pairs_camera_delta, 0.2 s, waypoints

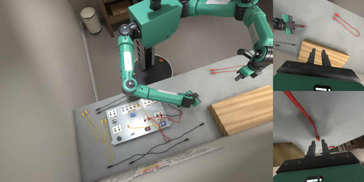R 452 41 1029, 65 -12 75, -56 -74 37, 22. L 584 -76 774, 10 38 92, 88 -46 10, 22. Base. Camera 1033, -10 -38 -92

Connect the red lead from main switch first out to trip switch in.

R: position x=+1 y=+4 z=+9 rotation rx=-0.1 ry=+0.1 rz=+0.1 | L: position x=+0 y=-1 z=+0
